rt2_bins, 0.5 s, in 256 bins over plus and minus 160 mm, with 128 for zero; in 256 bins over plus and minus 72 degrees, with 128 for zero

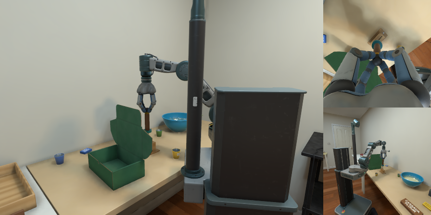R 332 422 272, 0 0 -100, -61 -79 0, 20, tips 0 -19 156, 20 0 156, 0 20 157, -19 0 157. Base. Camera -740 189 504, 97 13 -20, 13 -99 0

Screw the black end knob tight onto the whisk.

0 128 128 127 128 129 168 209 128 115 133 147 128 136 128 148 137 108 128 137 128 128 128
